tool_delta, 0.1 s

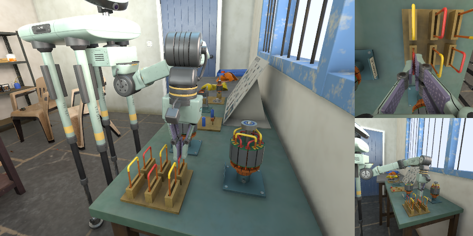R -2 249 396, -6 100 2, -95 -7 30, 3. Base. Camera 341, -2 37 93, 100 5 0

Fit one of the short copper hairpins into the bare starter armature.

R500501481500500499497 B500500500
